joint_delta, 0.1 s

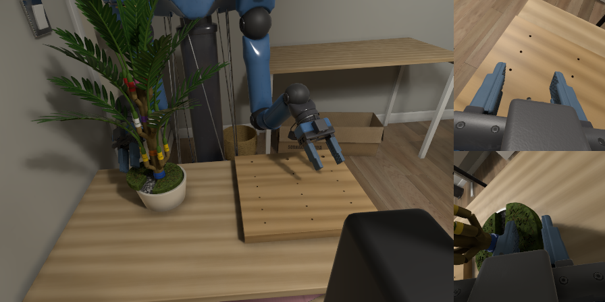R joints 11 -14 144 14 -70 21, 487 -241 806, 87 7 -49, -21 -85 -49, 33. L joints 11 6 128 -3 -80 3, 580 321 809, 79 20 -58, 25 -97 0, 60. Torso joints 438. Base. Camera 1165 -4 1264, -84 6 -55, 11 99 -6

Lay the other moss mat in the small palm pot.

R474502496480508523500 B500500500
